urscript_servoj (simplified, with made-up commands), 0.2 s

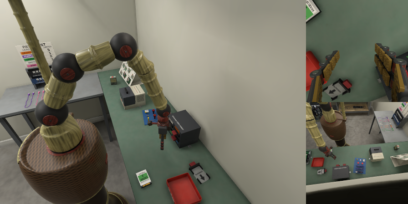R joints -11 33 33 94 1 20 22, 549 108 156, 0 1 -100, 21 98 0, 80. Torso joints 486. Base. Camera 416 -609 1036, 8 79 -60, 99 -12 -2
servoj([-0.2007, 0.5733, 0.5695, 1.6468, 0.0190, 0.3491, 0.3901])
rq_move(100)
set_torso([0.486])
set_base([0.000, 0.000, 0.0000])

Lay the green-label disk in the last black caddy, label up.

servoj([-0.1354, 0.5419, 0.6327, 1.7264, 0.0050, 0.2379, 0.6334])
set_base([0.000, 0.000, 0.0001])
